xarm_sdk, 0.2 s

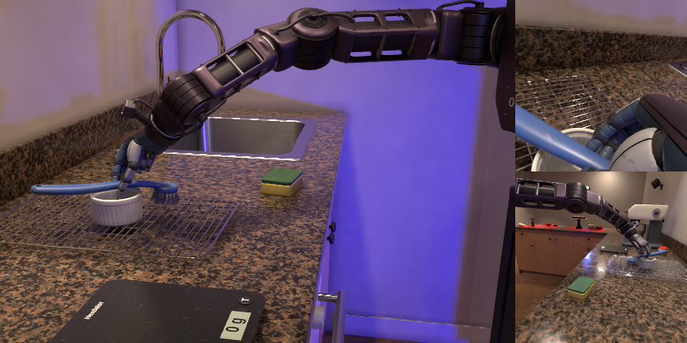R 669 -410 81, 42 -7 -91, -12 -99 2, 12, tips 14 27 104, 20 52 105, 6 51 105, -8 35 47, -18 35 43. Camera 1009 491 376, -55 -79 -28, -82 57 1
arm.set_servo_cartesian([669.4, -409.5, 80.5, 179.0, -25.0, -6.7])
arm.set_gripper_position(129)
arm.move_thumb(13.7, 26.8, 104.2)
arm.move_index(20.0, 52.2, 105.4)
arm.move_middle(5.8, 50.9, 104.7)
arm.move_ring(-8.1, 35.3, 47.0)
arm.move_little(-18.3, 34.9, 42.8)

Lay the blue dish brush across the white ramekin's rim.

arm.set_servo_cartesian([669.9, -410.0, 74.4, 178.9, -25.1, -6.7])
arm.set_gripper_position(0)
arm.move_thumb(15.5, 40.0, 100.1)
arm.move_index(18.8, 44.9, 103.2)
arm.move_middle(5.3, 44.5, 101.8)
arm.move_ring(-8.2, 34.6, 47.6)
arm.move_little(-18.1, 35.0, 42.7)
